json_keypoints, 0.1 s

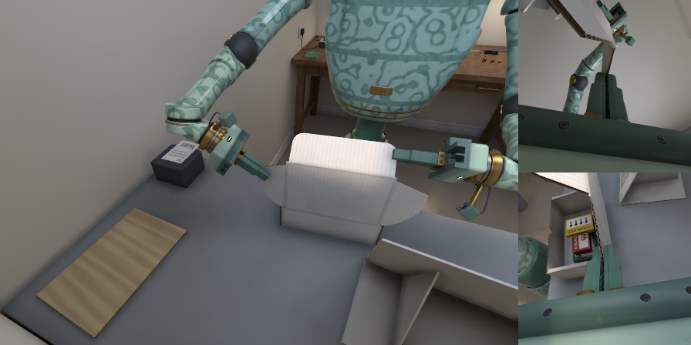R 527 -207 178, -10 81 -57, 99 11 -3, 2. L 465 51 248, 10 -100 1, 63 7 77, 2. Base. Camera 947 -25 559, -70 -32 -64, -39 92 -4
{"right": {"points": [539.8, -304.5, 246.3, 516.3, -208.0, 178.0, 538.2, -205.7, 177.3]}, "left": {"points": [453.3, 170.5, 247.2, 471.9, 51.8, 256.4, 458.1, 50.3, 239.6]}, "base": [0.0, 0.0, 0.000]}

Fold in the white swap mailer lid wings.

{"right": {"points": [540.4, -304.7, 246.4, 517.6, -208.0, 178.2, 538.0, -205.9, 177.5]}, "left": {"points": [450.1, 170.4, 242.2, 465.6, 51.3, 251.2, 455.6, 50.4, 233.9]}, "base": [0.1, 0.1, 0.000]}
